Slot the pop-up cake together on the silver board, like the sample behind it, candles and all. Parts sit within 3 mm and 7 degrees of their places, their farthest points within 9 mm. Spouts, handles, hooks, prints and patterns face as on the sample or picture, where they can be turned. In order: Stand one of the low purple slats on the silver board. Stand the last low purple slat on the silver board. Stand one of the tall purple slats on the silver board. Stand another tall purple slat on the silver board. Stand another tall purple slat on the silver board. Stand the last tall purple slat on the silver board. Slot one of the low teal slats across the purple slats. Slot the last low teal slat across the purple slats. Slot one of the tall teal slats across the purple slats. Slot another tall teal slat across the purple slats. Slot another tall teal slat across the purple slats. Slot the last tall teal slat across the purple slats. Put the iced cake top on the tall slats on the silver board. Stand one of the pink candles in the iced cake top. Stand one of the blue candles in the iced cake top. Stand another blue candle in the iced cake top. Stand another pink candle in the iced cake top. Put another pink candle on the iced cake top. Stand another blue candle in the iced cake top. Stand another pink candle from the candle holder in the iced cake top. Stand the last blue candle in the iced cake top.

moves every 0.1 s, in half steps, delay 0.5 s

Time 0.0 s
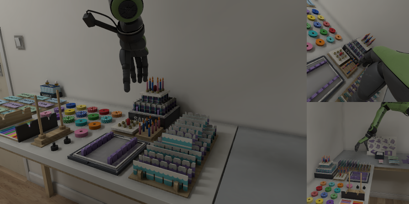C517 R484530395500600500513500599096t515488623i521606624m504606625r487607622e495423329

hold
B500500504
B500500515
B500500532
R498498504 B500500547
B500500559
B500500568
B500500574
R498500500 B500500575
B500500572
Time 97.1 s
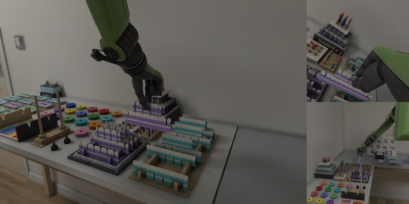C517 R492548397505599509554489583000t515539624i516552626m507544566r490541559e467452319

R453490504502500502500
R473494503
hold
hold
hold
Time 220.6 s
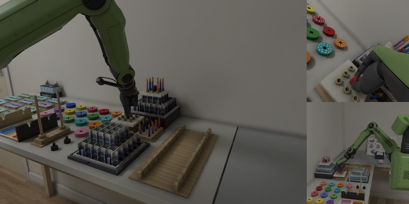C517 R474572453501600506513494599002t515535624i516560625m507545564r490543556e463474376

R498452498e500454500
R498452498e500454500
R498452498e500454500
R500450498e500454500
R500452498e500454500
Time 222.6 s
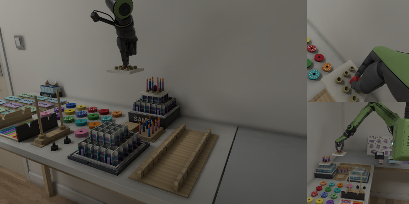C517 R473521453500600507512494599002t516535625i515560626m507545563r490544555e463424375

hold
hold
hold
R500520484
R502544466
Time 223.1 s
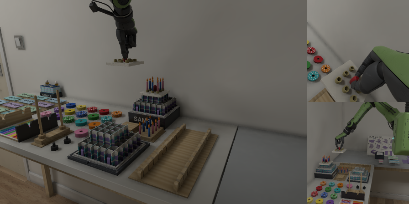C517 R473515452501600506513494599002t516535625i515560626m507545563r490544555e463416376

R503564448500498500500
R500572437
R495578431498498500500
R489578430
R483576429498498498500
R479574429498500498500
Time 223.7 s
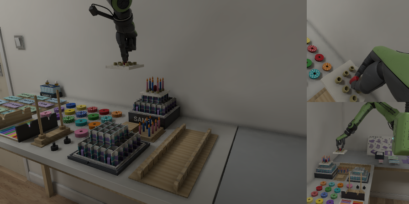C517 R474520449501600506513494599002t516535625i515560626m507545563r490544555e466419373

R477570428496500498500t500508497
R475566428494500497500
R472556434494500497500
R471548442
R476536455496500498500
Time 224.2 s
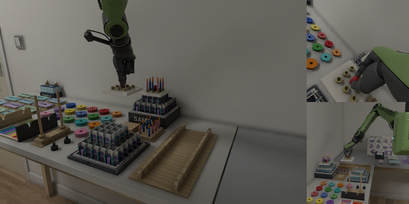C517 R472539432501600505511495599002t516535625i515560626m507545563r490544555e475436358

R482526467
R490514483
hold
hold
hold
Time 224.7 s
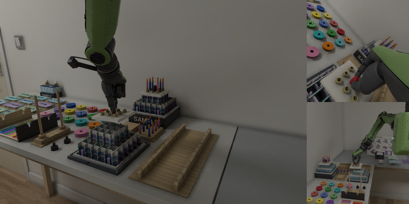C517 R466555414503600502511498599002t515535624i515560626m507545563r490544555e476453342

hold
R500498500502504500500
R500498500504506501500
hold
R500498500502502500500
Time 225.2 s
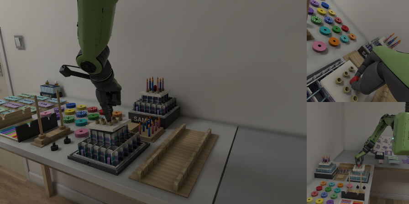C517 R463559409504600501511499599002t515535624i515560626m507545563r490544555e475457337

Ri502491497
hold
R500500500
R500506500e501504504
R500514500e501512504
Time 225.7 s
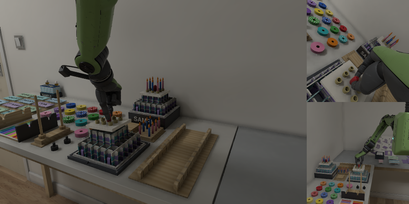C517 R463559409504600502514497599002t515535624i515560626m507545563r490544555e475458335

R498516502e502516502
hold
hold
R500498500
hold
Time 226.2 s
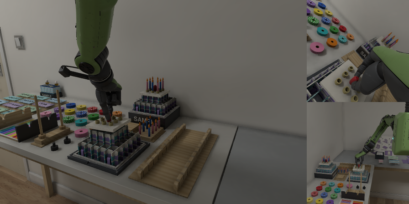C517 R463559409504600503514497599002t515535624i516560625m507545563r490544555e475459335

hold
R501500496499502496500
R501502492497504492500
R501502492499504494500
R501504494502502498500
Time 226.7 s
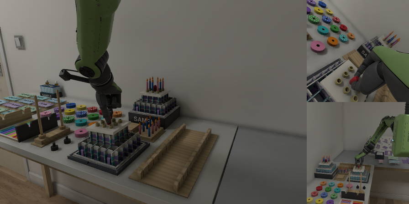C517 R463561409504600503514497599002t515535624i516560625m507545563r490544555e475461335

R500504498506500503500
R500506498505500505500
R500506498505498505500
R500506500505498505500
hold
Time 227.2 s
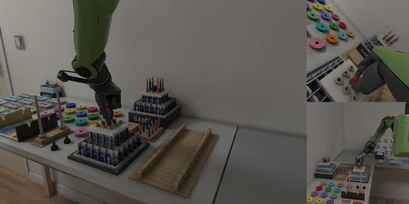C517 R464561408508600502516497599002t515535624i516560625m507545563r490544555e474462334

R500500500502500502500
hold
hold
hold
Rt501506498i500494498
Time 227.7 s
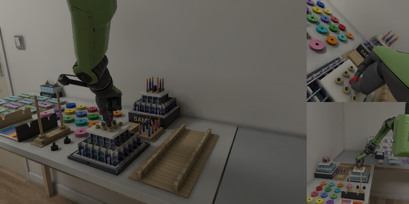C517 R464563408504600506515493599002t515535624i516560625m507545563r490544555e473467328

Rt500501500i500499500
Rt500499500i500501500
Rt500498500i500502500
Rt500498500i500502500
Rt500498500i500502500
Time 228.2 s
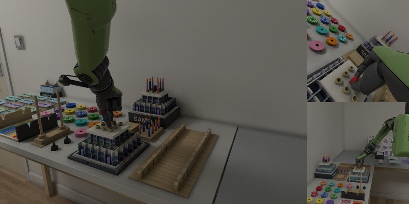C517 R464563408503600507515492599004t515534624i516561626m507545563r490544555e472467328

Ri500501500m500500502r500499502
Rm500497504r500499505
Rt500499500i499500500m500499507r500499505
Rm500500504r500499505
R498498502500504498500m500500503r500499505
R498488504497516494500m500500502r500499504
R499474504497528490500r500499503
R507466509503534490500m500500502
R516464516511532493500m499500502
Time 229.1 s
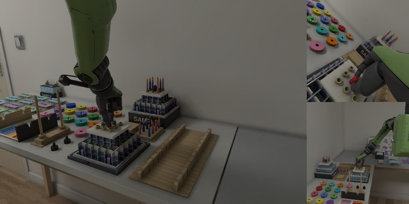C517 R464563408503600507515492599007t515531624i516563626m507543567r490542560e472467328

R531468526519528496500m499500502
R542474532526526499500m500500502
R546480536528526502500
R546484536528526502500m500501502
R544490536526528499500
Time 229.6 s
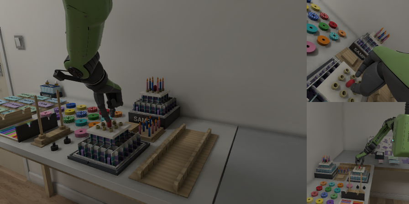C517 R464559409510599506531491595008t515531624i515564626m507543571r490541566e472467328

R542496534524530499500
R540504533518534500500
R538512535514536504500
R533522539507536507500
R531532542501536510500
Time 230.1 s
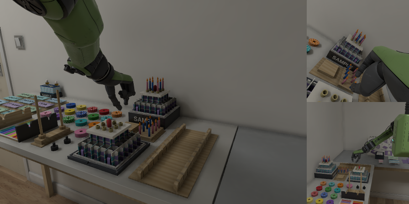C517 R475552418513596524553473580008t515531624i515563626m506543574r490540566e466482319

R528542546494534515500
R526548552490530519500
R523548557485524520500
R520544561483518522500
R516532561483512520500
